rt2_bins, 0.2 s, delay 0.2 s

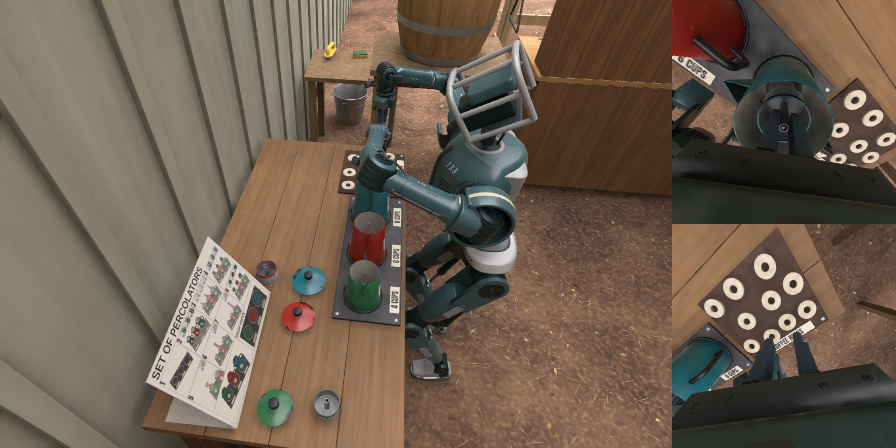R 329 -430 221, -1 0 -100, -39 -92 1, 26. L 345 -106 167, 0 0 -100, 48 -88 0, 13. Base. Camera 347 1012 1103, 8 -69 -72, -99 -12 0

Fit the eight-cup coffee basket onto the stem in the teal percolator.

0 128 128 128 128 128 128 194 128 128 128 128 128 128 198 128 128 128
